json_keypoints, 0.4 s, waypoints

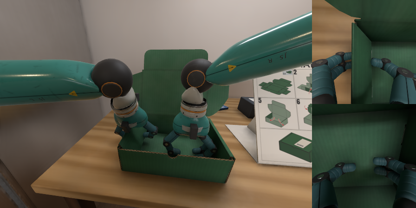R 455 -42 -1, 0 0 -100, 1 -100 0, 36, tips 0 -26 126, 12 26 127, -12 28 127. L 499 113 23, 44 -4 -90, -4 -100 3, 31, tips 0 23 130, 12 -25 134, -12 -25 135. Base. Head 8 23. Camera 198 13 272, 91 13 -39, 14 -99 0
{"right": {"points": [454.3, -42.2, 118.7, 454.6, -14.0, -1.3, 455.0, -69.7, -1.4], "thumb": [0.0, -25.7, 126.2], "index": [11.5, 25.8, 127.2], "middle": [-11.5, 28.4, 127.0]}, "left": {"points": [446.3, 117.2, 130.5, 497.7, 87.1, 23.2, 499.5, 138.0, 21.9], "thumb": [0.0, 22.9, 130.0], "index": [11.5, -25.3, 133.9], "middle": [-11.5, -24.9, 134.7]}, "base": [0.0, 0.0, 0.000], "head": [0.139, 0.401]}

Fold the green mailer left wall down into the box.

{"right": {"points": [452.1, -45.5, 104.3, 451.3, -17.1, -15.4, 451.6, -71.8, -15.9], "thumb": [0.0, -26.3, 128.4], "index": [11.5, 25.6, 129.4], "middle": [-11.5, 27.0, 129.3]}, "left": {"points": [445.6, 123.4, 130.8, 499.2, 108.6, 23.9, 499.9, 129.6, 23.4], "thumb": [0.0, 6.9, 122.0], "index": [11.5, -7.3, 124.9], "middle": [-11.5, -9.3, 126.1]}, "head": [0.137, 0.401]}
